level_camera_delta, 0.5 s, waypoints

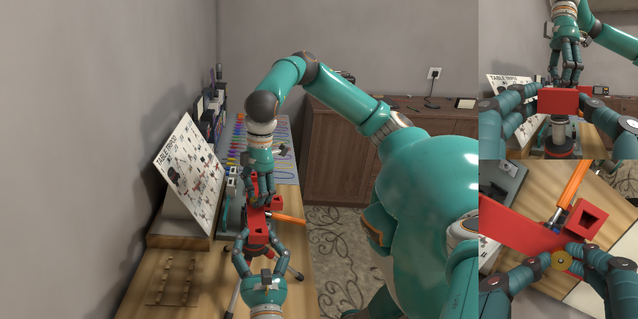R 46 456 655, -2 100 -2, 53 0 -85, 15, tips 0 -16 145, 12 16 145, -12 18 146. L 47 468 526, -6 -33 94, 100 2 7, 35, tips 0 27 145, 12 -26 146, -12 -25 146. Base. Camera 747, 1 47 88, 100 -1 0

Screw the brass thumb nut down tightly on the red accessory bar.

R500500500500500500511t500495500i500506501m500505500 L500500499500500500485t500466486i500529488m500529487 B500500500
